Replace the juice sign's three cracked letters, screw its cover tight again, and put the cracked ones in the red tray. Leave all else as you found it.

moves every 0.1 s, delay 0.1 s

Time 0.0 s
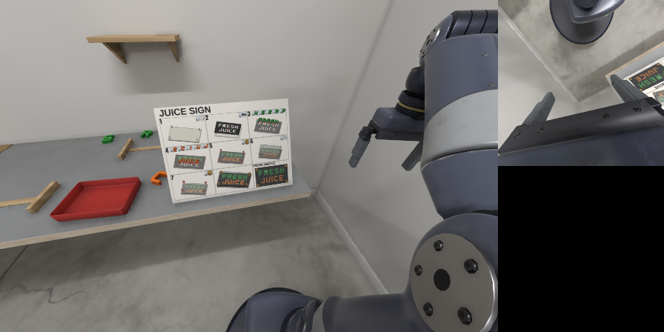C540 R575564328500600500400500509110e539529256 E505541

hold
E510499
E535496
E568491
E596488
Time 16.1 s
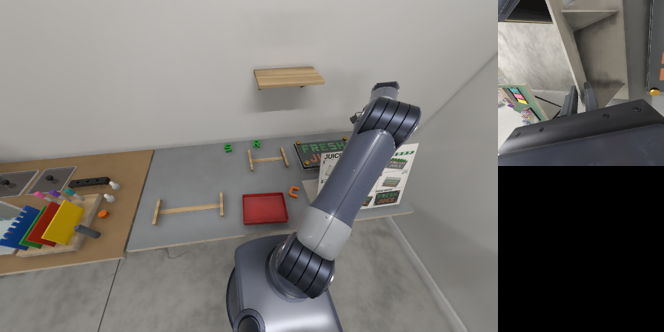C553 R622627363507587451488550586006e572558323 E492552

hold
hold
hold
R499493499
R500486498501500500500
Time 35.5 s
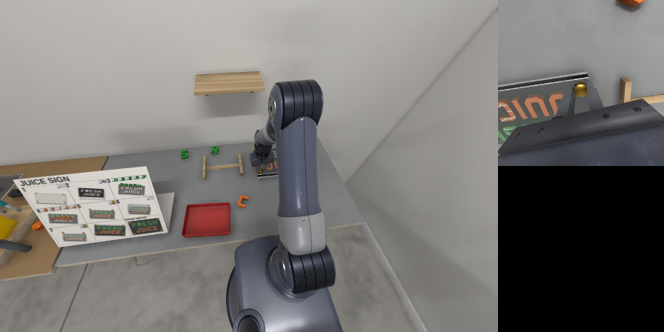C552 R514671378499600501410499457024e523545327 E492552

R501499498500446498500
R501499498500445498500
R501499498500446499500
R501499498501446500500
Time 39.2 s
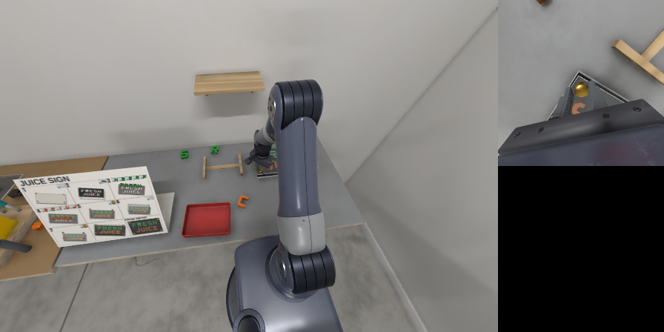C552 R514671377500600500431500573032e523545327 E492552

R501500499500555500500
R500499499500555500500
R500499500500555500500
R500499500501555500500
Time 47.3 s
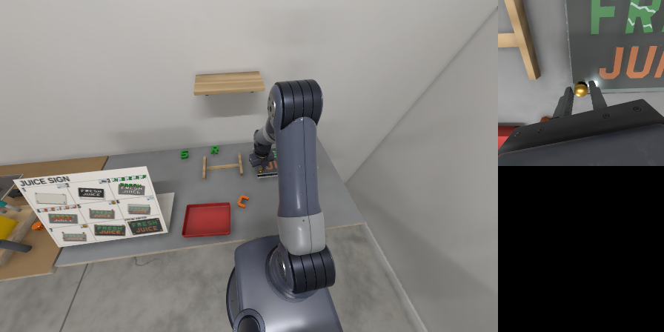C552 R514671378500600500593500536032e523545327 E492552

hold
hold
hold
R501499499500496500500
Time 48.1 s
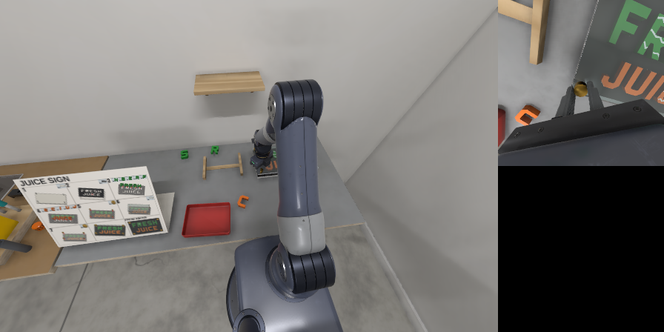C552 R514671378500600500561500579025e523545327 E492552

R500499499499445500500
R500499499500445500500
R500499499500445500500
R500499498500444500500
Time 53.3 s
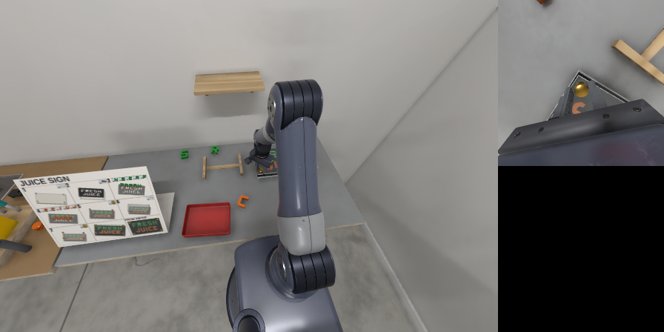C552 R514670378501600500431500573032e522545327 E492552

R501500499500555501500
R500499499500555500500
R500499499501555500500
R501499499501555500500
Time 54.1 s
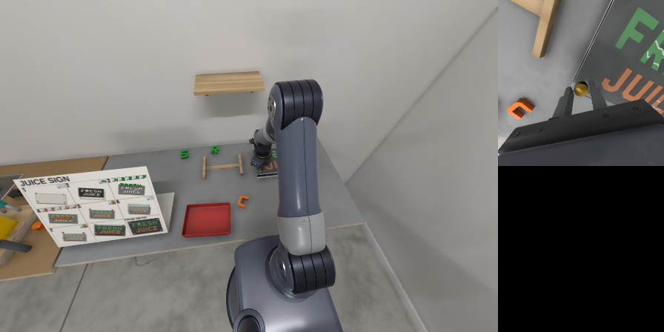C552 R514671377500600500579500561032e523545327 E492552

R501499499500532500500
R500499499501511500500
hold
R501500499500500500486
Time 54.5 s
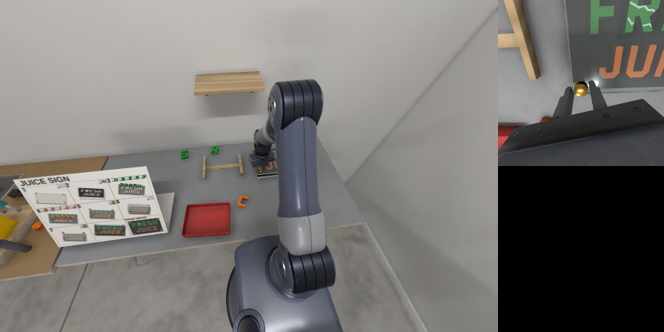C552 R514670378500600500594500535032e523545327 E492552

R501500499
hold
hold
R500499499500496500500
R500499499500476500500
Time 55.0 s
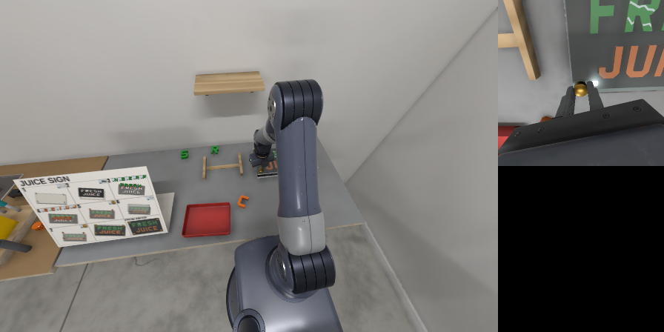C552 R514670377500600500593500536025e523545327 E492552

R500499499500456500490
R500499499500447500500
R500499499500445500500
R500499499500444500500
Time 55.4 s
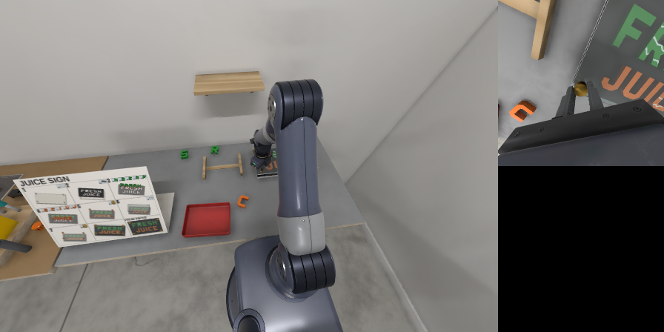C552 R514670378500600500553500585024e523545327 E492552

R500499499500444500500
R500499499499445500500
R500499498500445500500
R500499498500445500500
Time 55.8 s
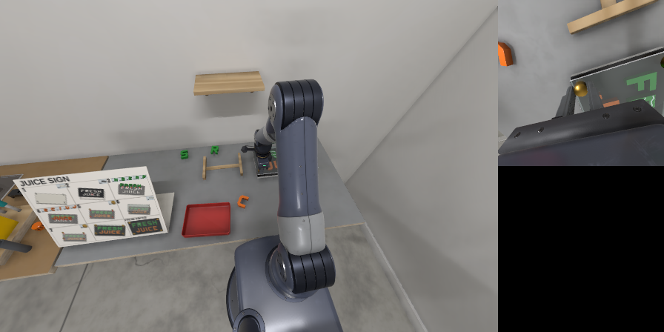C552 R514670378500600500471500596024e523545327 E492552

R500499498499445500500
R500499498499446500500
R500499498500445499500
R500499498500445499500
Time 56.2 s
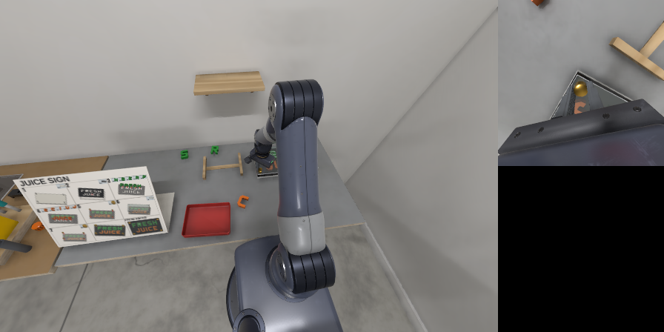C552 R514670378500600500410500543024e523545327 E492552

R501499497499445499500
R501499497499445499500
R501499497499445499500
R501499497500445499500
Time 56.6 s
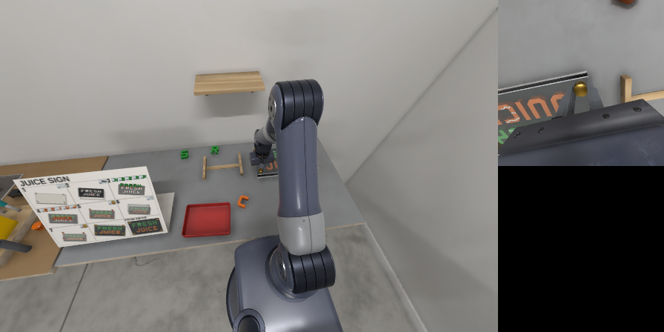C552 R514670378500600500408500461024e523545327 E492552

R501499498500445499500
R501499498500445499500
R502499498500445499500
R502499498500445499500
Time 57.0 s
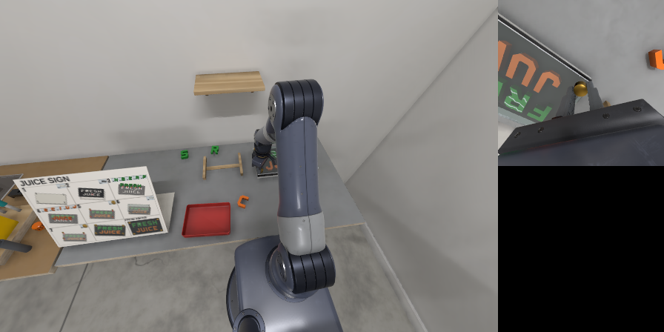C552 R514670378499600500467500406024e523545327 E492552

R502499498500445499500
R502499498500445499500
R502499499500445500500
R502499499500445500500
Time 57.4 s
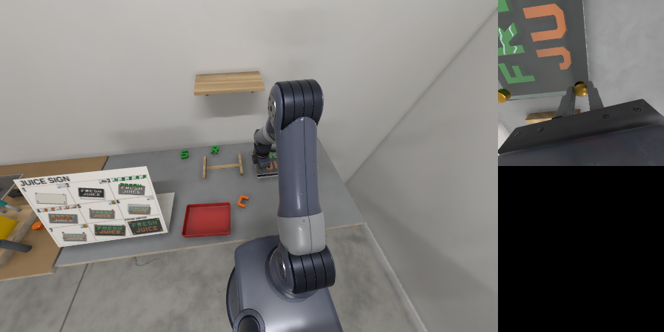C552 R514670378500600500548500412024e523545327 E492552

R502499499500445499500
R501499499500445499500
R501499499500448500515
R501499499500467500507
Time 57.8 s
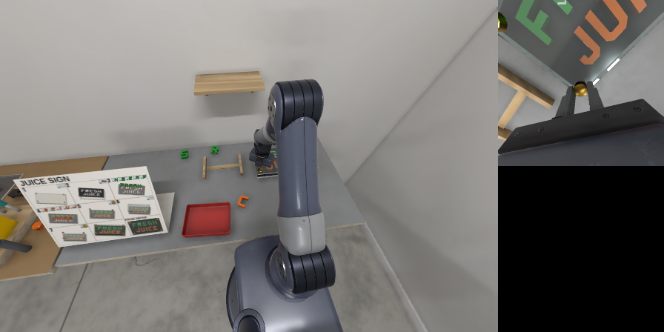C552 R514670377500600500597500476025e523545327 E492552

hold
hold
hold
hold
R501500500500523500500
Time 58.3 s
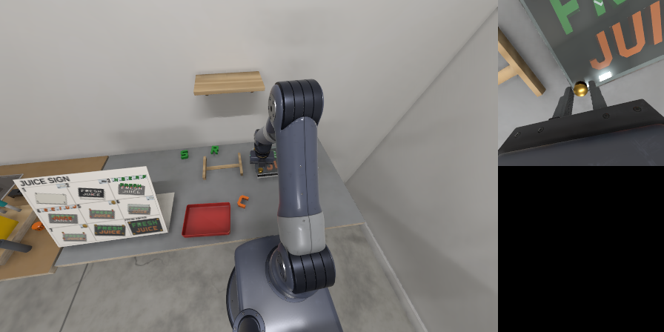C552 R514670377500600500600500495031e523545327 E492552

R501500500500546500500
R501499499500554500500
R500499499501555500500
R500499499501555500500
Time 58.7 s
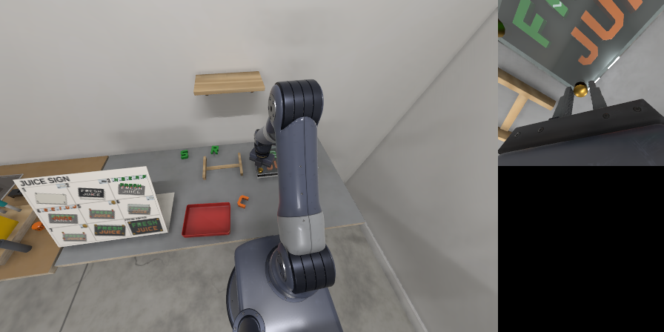C552 R514670377500600500576500435031e523544327 E492552

R500499499500555500500
R501500499500556500500
R501500499500555500500
R501499499500555501500
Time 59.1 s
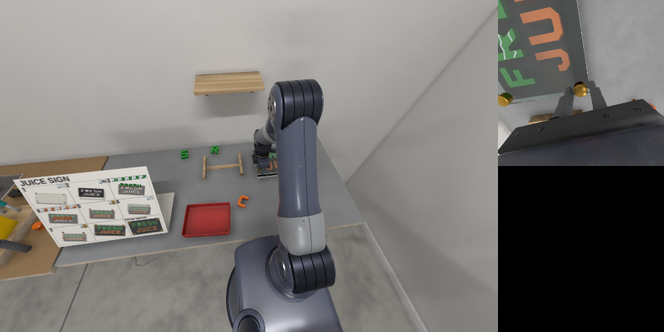C552 R514670377500600500502500400031e523545327 E492552

R500499500500555501500
R500499499500556500500
R500500499500555500500
R501500499500555500500
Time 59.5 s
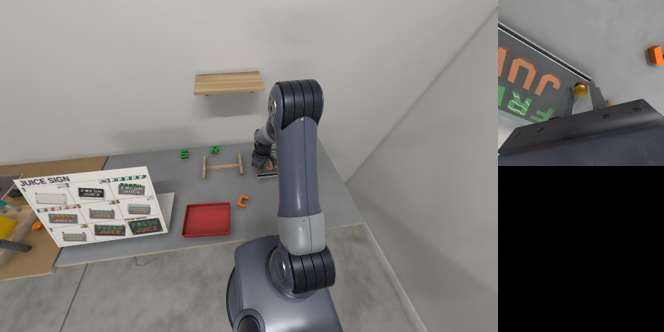C552 R514670377500600500427500432031e523545327 E492552

R501499499500555500500
R501499500500555500500
R500499500500555500500
R500500499501555500500
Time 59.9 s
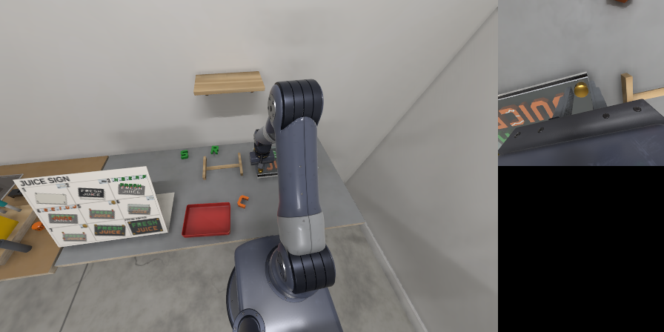C552 R514670378500600500400500508031e523545327 E492552

R500499499501555500500
R501499499500555501500
R501499499500555501500
R501500499500555500500
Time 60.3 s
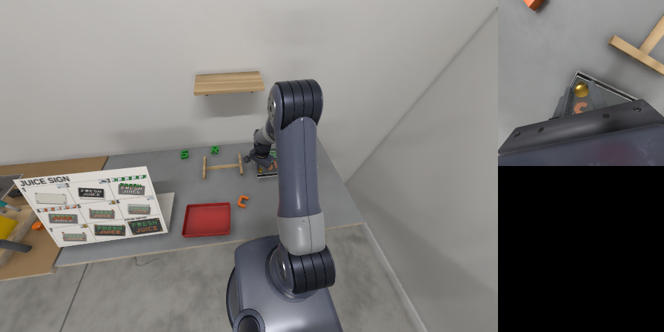C552 R514670378500600500439500579031e523545327 E492552

R500500499500556500500
R500499500501555500500
R501499500501555500500
R501499499500554500500
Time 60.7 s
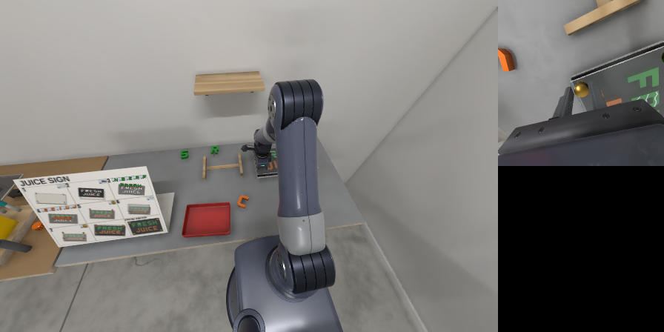C552 R514670378500600500519500598031e523545327 E492552

R501500499500555500500
R500500499500555500500
R500499499500551500500
R500499499501532500500
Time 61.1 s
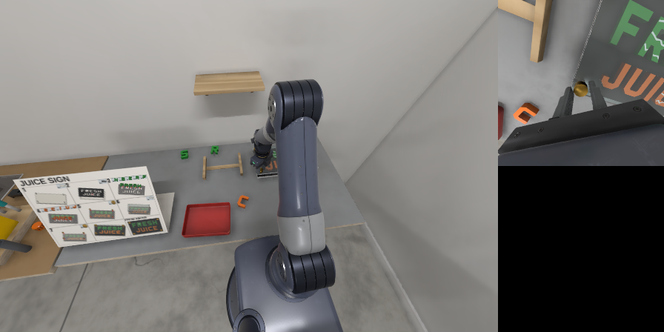C552 R514670377500600499585500552031e523545327 E492552

hold
hold
R501499500500500500486
hold
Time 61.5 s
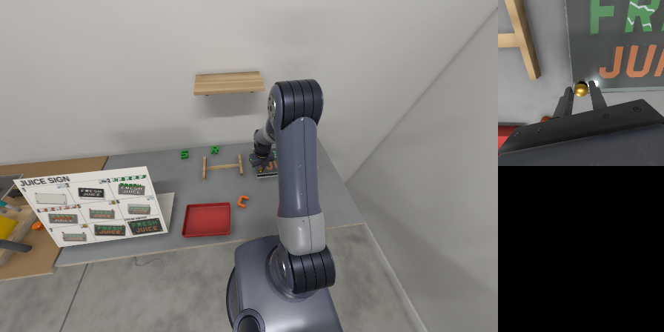C552 R514670377500600500593500536030e523544327 E492552

hold
hold
R501500499500496500500
R501499499500479500490
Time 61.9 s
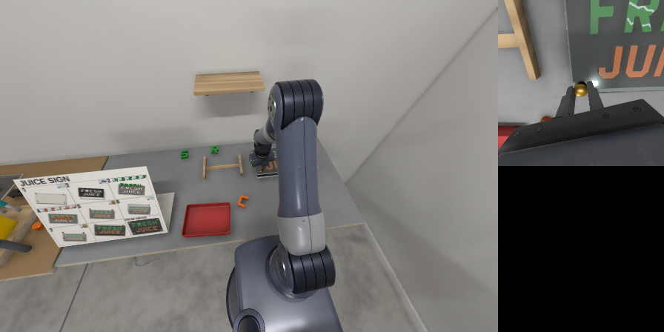C552 R514670378500600500593500538025e523545327 E492552

R501499499500461500500
R500499499500454500500
R500499499500453500500
R500499499499451500500
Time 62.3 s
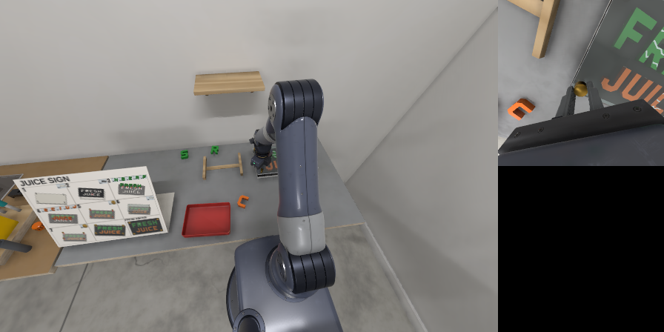C552 R514670378500600500551500586024e523544327 E492552

R500499499499452500500
R500499499500452500500
R500499499500451500500
R500499498500451500500
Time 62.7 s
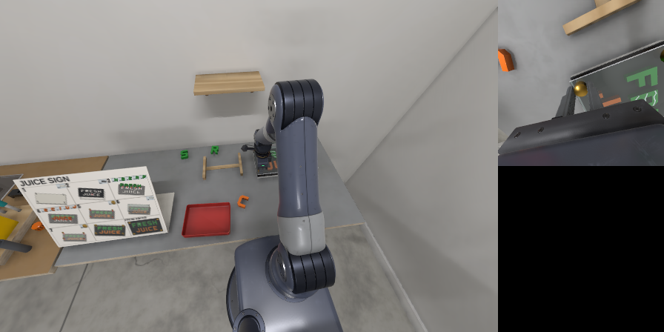C552 R514670378500600500480500598024e523544327 E492552

R500499498500452500500
R500499498499452500500
R500499498499452500500
R500499498500452500500
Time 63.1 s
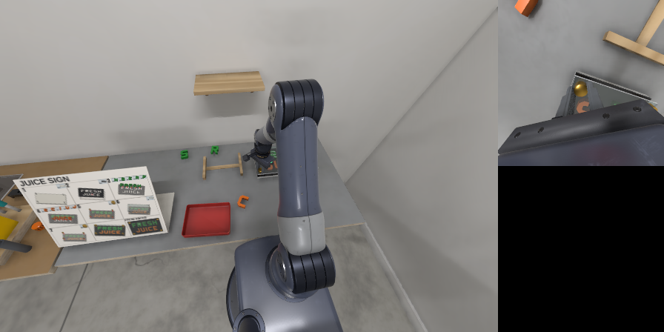C552 R514670378500600500420500560024e523544327 E492552

R501499498500451499500
R501499498500452499500
R501499498499455500500
R501499498499472500500
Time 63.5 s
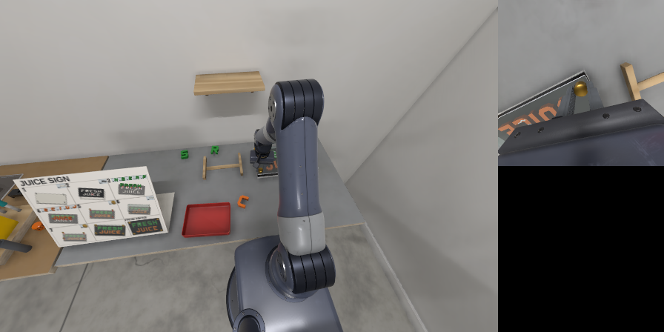C552 R514670378500600500400500492024e523544327 E492552

R501500498500490500500
hold
hold
R501499498
R501497498
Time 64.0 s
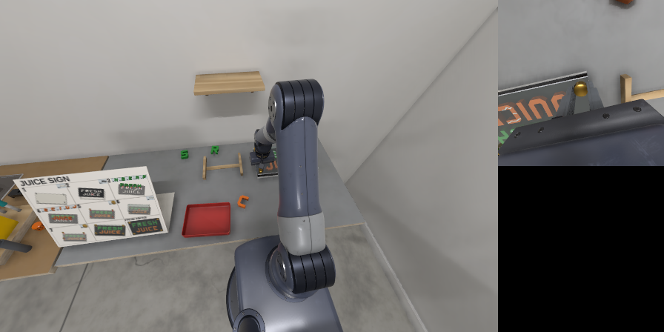C552 R514670378500600500402500483024e523544327 E492552

R501495498
R501495498
R501495498
hold
